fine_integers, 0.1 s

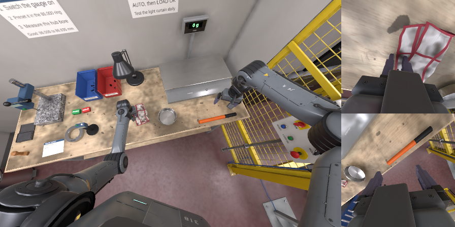R 604 -216 268, 0 0 -100, 0 -100 0, 94. L 443 398 13, 2 -2 -100, 63 -77 3, 25. Base. Camera 214 15 902, 35 10 -93, 27 -96 0
60383,-21562,26758,31413,-8,-6,9400,44259,39796,1291,29339,10447,123,2507,0,0,0

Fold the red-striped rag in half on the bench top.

60372,-21568,26756,31412,-8,-10,9400,44190,39673,1091,29339,10447,123,2005,-15,3,3
